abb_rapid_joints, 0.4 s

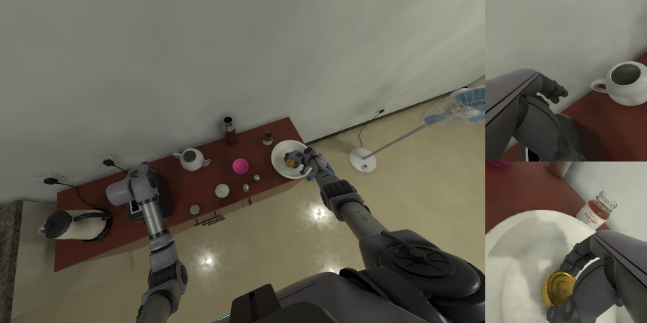R joints 21 22 30 70 -36 -76, 451 -440 23, 0 0 -100, 94 34 0, 52, tips 15 11 124, 23 78 125, 5 79 125, -12 42 56, -28 39 51. L joints 12 4 96 4 -70 0, 547 297 276, 0 0 -100, -100 0 0, 96, tips 15 12 123, 26 -105 124, 5 -106 125, -16 -106 122, -40 -102 103. Torso joints 766. Base. Camera 212 -20 1003, 34 -13 -93, -35 -94 0
T_ROB_R: MoveAbsJ [21.4,22.1,29.9,70.2,-35.6,-76.3], vmax, fine, tool0;
T_ROB_R: g_MoveTo 51.9;
T_ROB_R: Set_thumb [15.1,11.4,124.5];
T_ROB_R: Set_index [23.3,77.7,125.4];
T_ROB_R: Set_middle [5.0,79.0,125.3];
T_ROB_R: Set_ring [-11.7,42.2,55.9];
T_ROB_R: Set_little [-27.6,39.4,51.3];
T_ROB_L: MoveAbsJ [11.6,4.3,95.6,4.1,-70.2,0.5], vmax, fine, tool0;
T_ROB_L: g_MoveTo 96.0;
T_ROB_L: Set_thumb [15.0,12.0,123.1];
T_ROB_L: Set_index [25.9,-105.4,124.4];
T_ROB_L: Set_middle [5.0,-106.2,125.3];
T_ROB_L: Set_ring [-16.1,-106.3,121.7];
T_ROB_L: Set_little [-39.7,-102.0,103.2];
Set_torso [765.6];
Set_base [0.0,0.0,0.0];

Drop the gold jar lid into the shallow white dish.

T_ROB_R: MoveAbsJ [21.4,22.1,30.0,70.0,-35.6,-76.1], vmax, fine, tool0;
T_ROB_R: g_MoveTo 54.3;
T_ROB_R: Set_thumb [15.0,9.8,124.5];
T_ROB_R: Set_index [23.3,79.1,125.4];
T_ROB_R: Set_middle [5.0,80.5,125.5];
T_ROB_R: Set_ring [-11.8,41.9,55.8];
T_ROB_R: Set_little [-27.7,39.1,51.3];
Set_base [0.1,0.1,0.0];
